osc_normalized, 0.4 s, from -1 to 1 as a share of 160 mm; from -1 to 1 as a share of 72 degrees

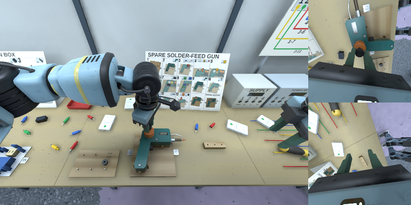R 383 -395 164, 0 0 -100, -97 25 0, 50. L 449 20 122, 0 1 -100, -90 44 1, 25. Base. Head 0 45. Camera 201 0 497, 71 0 -71, 0 -100 0

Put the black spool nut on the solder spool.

[0.000, 0.000, 0.000, 0.000, 0.000, 0.000, 0.10, 0.004, 0.000, -0.058, 0.000, 0.000, 0.000, 0.65, 0.000, 0.000, 0.000, 0.000, 0.000]
